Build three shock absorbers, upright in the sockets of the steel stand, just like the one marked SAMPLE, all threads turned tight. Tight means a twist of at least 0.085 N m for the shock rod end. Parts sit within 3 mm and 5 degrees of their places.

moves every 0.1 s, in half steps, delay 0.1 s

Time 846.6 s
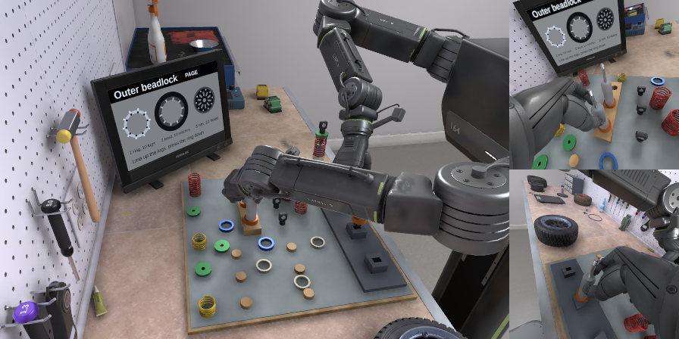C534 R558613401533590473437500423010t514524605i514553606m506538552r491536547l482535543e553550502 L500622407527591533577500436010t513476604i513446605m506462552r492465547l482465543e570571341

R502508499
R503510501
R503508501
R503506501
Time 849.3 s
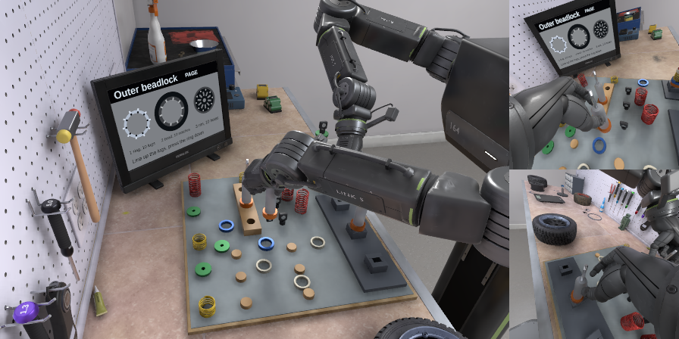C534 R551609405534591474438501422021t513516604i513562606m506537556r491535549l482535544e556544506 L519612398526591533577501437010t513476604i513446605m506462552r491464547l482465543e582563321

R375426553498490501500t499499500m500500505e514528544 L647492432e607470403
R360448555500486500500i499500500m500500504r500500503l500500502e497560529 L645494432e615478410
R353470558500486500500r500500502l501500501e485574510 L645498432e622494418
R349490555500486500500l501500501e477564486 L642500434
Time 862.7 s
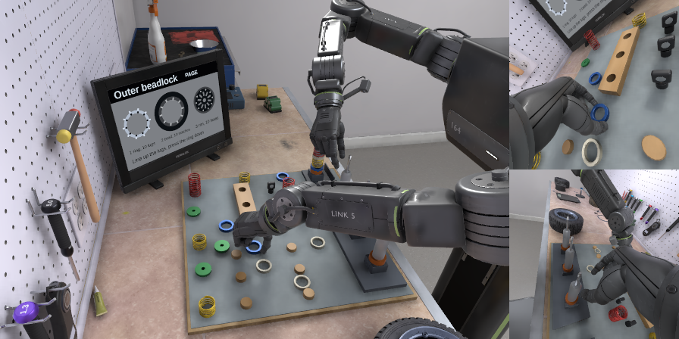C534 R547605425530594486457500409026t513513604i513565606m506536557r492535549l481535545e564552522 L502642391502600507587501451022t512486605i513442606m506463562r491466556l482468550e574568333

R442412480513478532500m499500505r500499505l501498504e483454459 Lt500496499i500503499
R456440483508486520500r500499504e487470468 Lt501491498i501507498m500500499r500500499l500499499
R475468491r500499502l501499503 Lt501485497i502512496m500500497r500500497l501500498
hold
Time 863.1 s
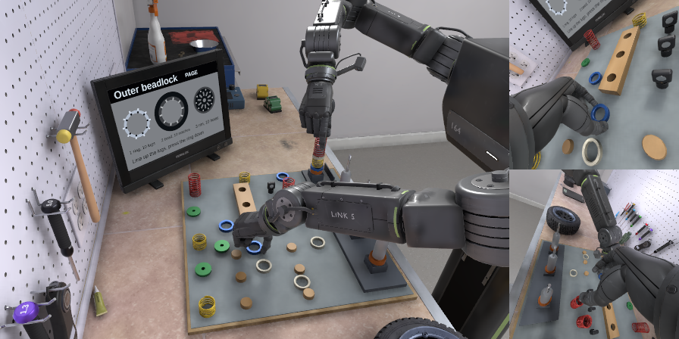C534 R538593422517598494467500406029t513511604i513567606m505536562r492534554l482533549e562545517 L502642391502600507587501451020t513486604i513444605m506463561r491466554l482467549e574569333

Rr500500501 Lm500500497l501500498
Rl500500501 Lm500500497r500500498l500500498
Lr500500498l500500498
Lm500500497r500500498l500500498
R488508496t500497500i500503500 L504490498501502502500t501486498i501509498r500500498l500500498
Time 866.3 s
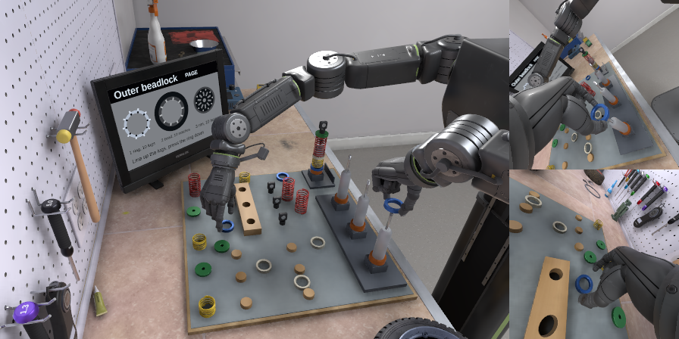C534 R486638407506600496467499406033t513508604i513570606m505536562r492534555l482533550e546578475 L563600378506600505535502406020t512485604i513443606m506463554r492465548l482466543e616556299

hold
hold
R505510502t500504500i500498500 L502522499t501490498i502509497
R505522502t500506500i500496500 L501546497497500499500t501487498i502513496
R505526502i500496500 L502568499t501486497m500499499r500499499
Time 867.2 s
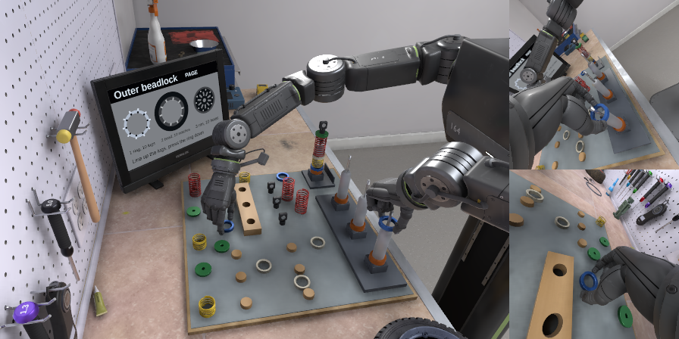C534 R486642407506600496467499406023t513514604i513564606m505536562r492534555l482533550e547580474 L563613378506600504535501406019t512484604i512443605m506462553r492464547l481465543e615561298

Rt500504500i500494500 L496538502510500477500
Rt500504500i500494500 L494538500514500464500
Rt500505500i500493499 L494538500515500462500e463518515
Ri500492499 L496538500510500470500
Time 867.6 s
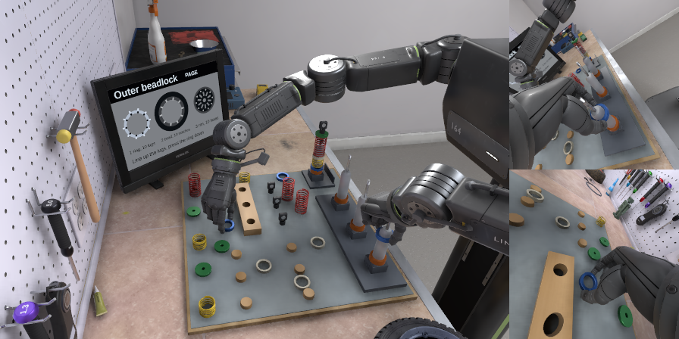C534 R487642407506600496467499406020t513516605i513560606m505536562r492534555l482533550e547580474 L563620378520598509535502406019t512484604i512443605m506462553r492464547l481465543e611564300

R503504503t500505499 L498536501506500483500
Rt500511498i501489497m500500498r500500498l500500498 L501538502
Rt501515497i503485496m500500497 L503536501
Rr500500497l501500498 L503536501
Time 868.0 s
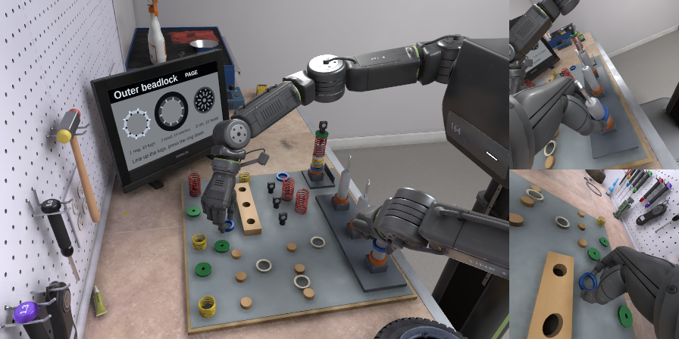C534 R487642407506600496467499406019t513516604i512558606m505536561r492534554l482533549e547580474 L563626378530594513535501406019t512484604i512443605m506462553r492464547l481465543e608567301

Rt501515497m500500497l501501498 L501532502
Rr500500498 L501524502
hold
Rm500500497r500500498l500500498
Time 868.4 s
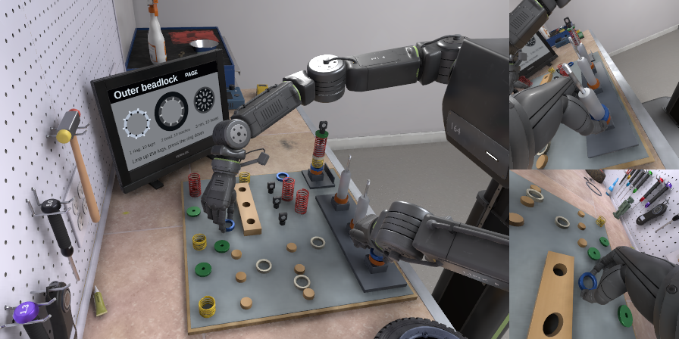C534 R486642407506600496467499406018t513516604i514558606m505536558r492534552l483533547e547580474 L563631378530594513535501406019t512484604i512443605m506462553r492464547l481465543e607569301

hold
hold
Rm500500498r500500498l500500498
hold
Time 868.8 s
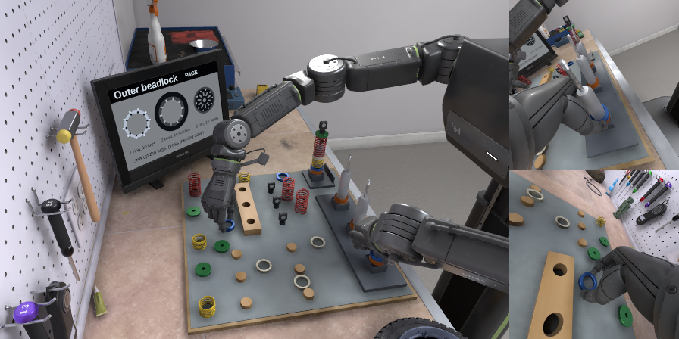C534 R487642407506600496467499406018t513516604i514558606m505536554r492534549l482533544e547580474 L563631378530595513535501406019t512484604i512443605m506462553r492464547l481465543e607569301

L500500500
Rm500501499r500501498l500501499
hold
hold
R510476503500498500500t501513498i500487497r499501499l500501500 Lt500493499i501507499
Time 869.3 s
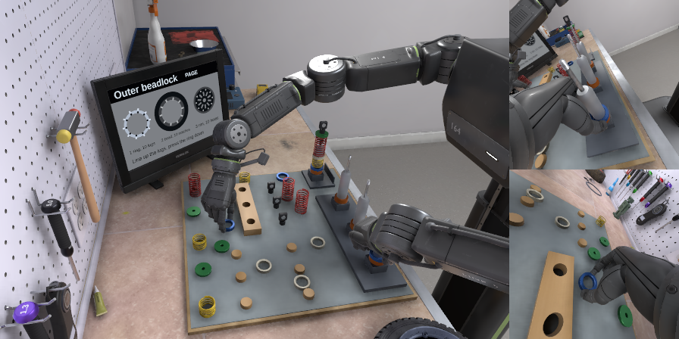C534 R487642407506600496467499406019t513516604i514558606m505537553r492535547l482534543e547580474 L563631377530595513535501406019t512484604i512443605m506462553r492464547l481465543e607569301

R519446505500494500500t501512498i500488497 Lt500501500i500501500
R546414512498484501500t502511498i501489497 L501498502i500499500
R577398520498474501500t501508499i501491498r500501500e502430584 L499496503500498500500t500502500i500499500
R604396527500464500500 L488488496500496500500t500502500i500498500
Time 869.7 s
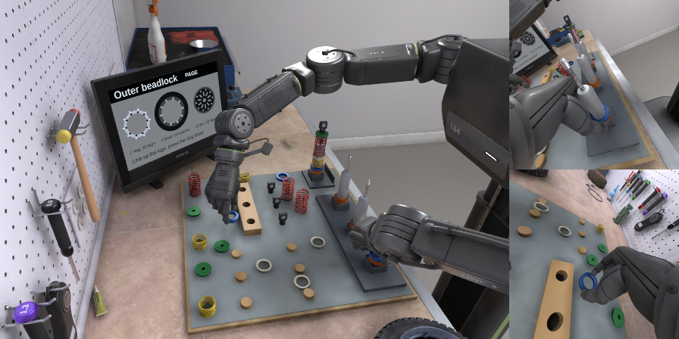C534 R492632408506600497474498404019t514516605i512558606m505537553r491536547l482535543e546574483 L562631377530594513536501407022t512486604i512441605m506462553r492464547l481465543e607569301

R621400533500458500500m500500501r500500501 L470480490500492500500t500503500i500498500
R630408534499452498500i501492498 L439482477500484500500t500505500i500492500m500501503r500502502l500501502
R633416535499450498500 L409488468500474500500t500503500m500500505r500501503l500501503
R635420534501448497500e524464566 L384496459500460500500t501500500m500500505r500502506l501502504e465500521
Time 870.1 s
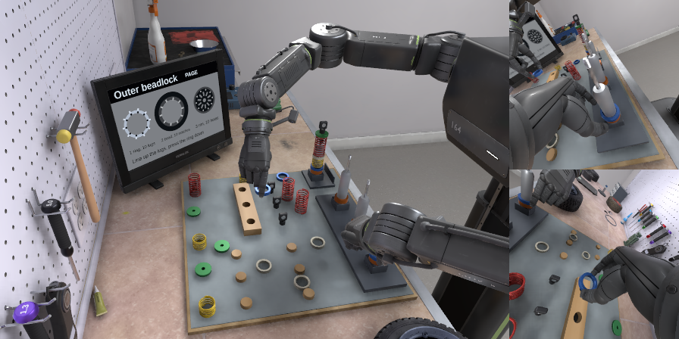C534 R512616413506600498498498400019t513516605i512558605m505537554r491535548l482535543e549564498 L554629374529594515542501409029t512490604i512435605m506463556r492465549l481466545e606568302

R639426534501448497500e523468557 L370500456500448500500m500500505l500500503e461500520
R642430535501452497500e527464556 L364502452498440501500m499501504r500500503l500500501e460496525
R644436536501456497500 L363502450498434501500m499501504r500500502l500500501e459496525
R642444537501466497500 L363504450498430501500r500500502l501501503e456498531
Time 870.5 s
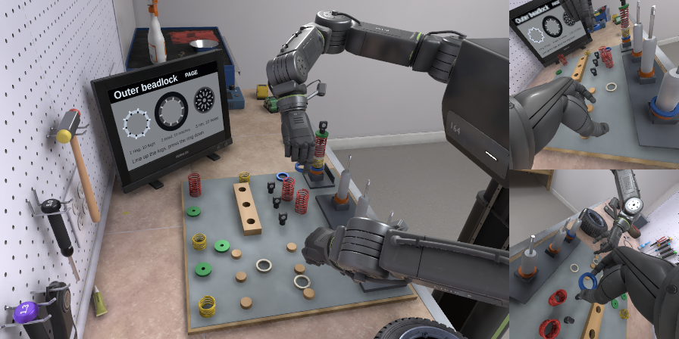C534 R534605419506600500524499403019t513516605i512558605m505537554r491535548l482535543e554558508 L532629367525594523568501426029t513489604i512433605m505463561r492466554l481466547e599568306

R635454534501474497500 L363504450500428500500m500500501e451494533
R609472529t499509498 L364506452500428500500
R577492520 L362506452500432500500
R544500512 L362508452498440501500
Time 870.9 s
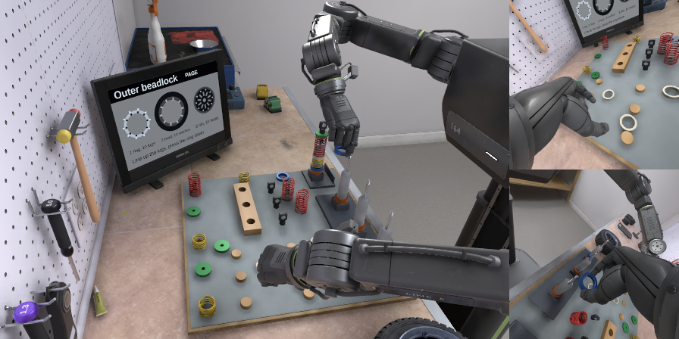C534 R553600424506600501535499406019t512516604i512558605m505537554r491535548l482535543e558555515 L507630358514594532592499462028t513489604i512433605m505463562r492466555l482467550e591567312

L362510452499448503500
R510500503 L370510456499462503500
L388514463499474503500
L419518477
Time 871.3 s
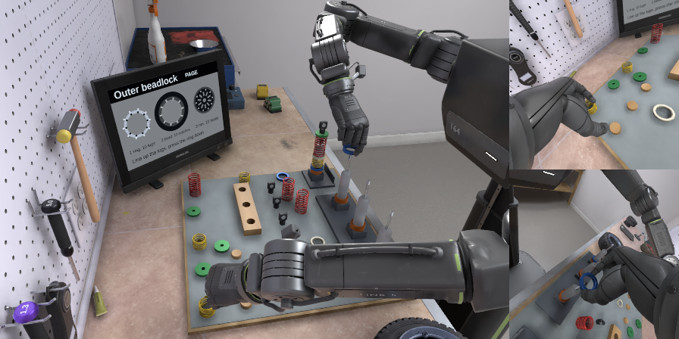C534 R555600424507600501535499406019t512516604i512558605m505537554r491535548l482535543e559555516 L485632351507594534598499482028t513489604i512433605m505463562r492466555l482467550e579573325

L451524492
L478520498
hold
hold
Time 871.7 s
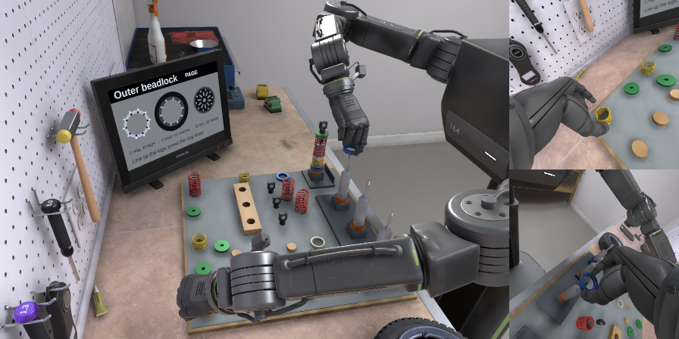C534 R555600424507600501535499406019t512516604i512558605m505537554r491535548l482535543e559555516 L481635351506594534599500483028t513489604i512433605m505463562r492466555l482467550e573578335

hold
R502500499
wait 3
R502500499 L507496501
L509496501
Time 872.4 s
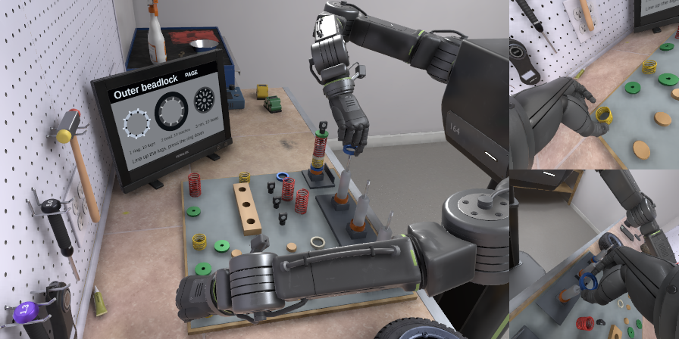C534 R555600424507600501535499406019t512516604i512558605m505537554r491535548l482535543e559556516 L481635351506594534599500483028t513489604i512433605m505463562r492466555l482467550e573578335

hold
R502500499
hold
hold
R504522498 L504506505t500495500i501505500
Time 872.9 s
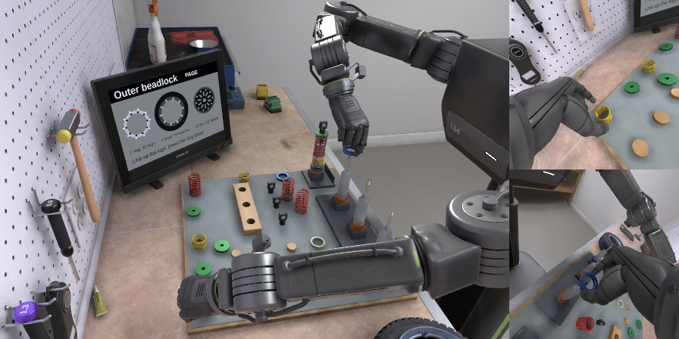C534 R555600424507600501535499406019t512516604i512558605m505537554r491535548l482535543e559556516 L481635351506594534599500483028t513489604i512433605m505463562r492466555l482467550e574578334

R503546497 L506516509
R503566497 L506522510t500495500i500505500
R501572497 L506520509t500496500i500505500
R502564499e494526496 L505512507t500496500i500505500
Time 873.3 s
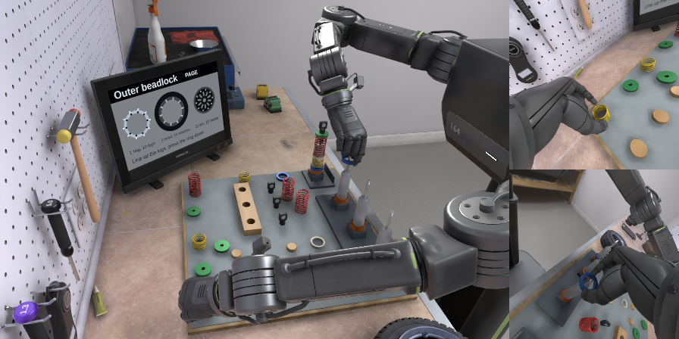C534 R555611423507600501535499406019t512516604i512558605m505537554r491535548l482535543e558560515 L481639352506594534599500483019t513483604i513439605m505463562r492466555l482467550e574580335

R503552501499500498500e494520491 Lt500496500i500505500
R502542499504500488500 Lt500496500i500505500e495496509
R499538498509500475500 Lt500501500i500501500
R497536497514498466500 Lt500496499i500505499m500500499l500500499
